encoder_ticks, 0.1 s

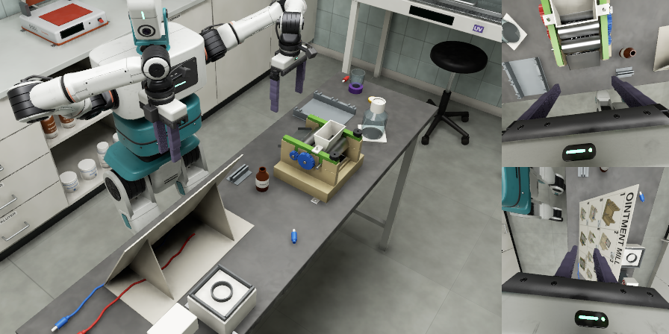R joints 135 42 -103 98 -54 103 144, 400 -200 315, 0 0 -100, 100 4 0, 40. L joints 132 64 -106 116 -64 102 60, 361 291 235, 1 0 -100, 14 -99 1, 128. Torso joints 379. Base. Camera 1238 -719 1122, -54 52 -66, 69 72 0
3589,2522,874,3160,1429,3218,3689,40,3555,2776,840,3367,1321,3205,2735,128,379,0,0,2048

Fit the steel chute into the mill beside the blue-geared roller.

3589,2521,875,3158,1429,3218,3689,40,3585,2750,855,3320,1355,3246,2725,128,378,0,0,2048
